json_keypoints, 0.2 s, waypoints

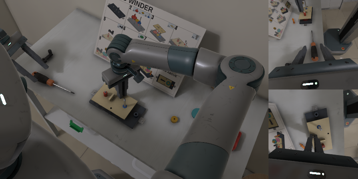R 468 84 49, -1 0 -100, -93 37 1, 9. L 357 413 60, 10 -69 -72, -99 -15 0, 62. Base. Camera 79 -203 850, 46 27 -85, 55 -84 3
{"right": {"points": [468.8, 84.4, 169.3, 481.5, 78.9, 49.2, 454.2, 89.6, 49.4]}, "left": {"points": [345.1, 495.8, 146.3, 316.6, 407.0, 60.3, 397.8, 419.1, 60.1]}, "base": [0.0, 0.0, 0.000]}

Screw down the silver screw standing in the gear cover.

{"right": {"points": [469.6, 85.2, 169.4, 474.7, 76.5, 49.4, 464.6, 93.9, 49.4]}, "left": {"points": [345.4, 496.2, 145.9, 316.9, 407.3, 60.0, 398.1, 419.4, 59.8]}, "base": [0.0, 0.1, 0.000]}
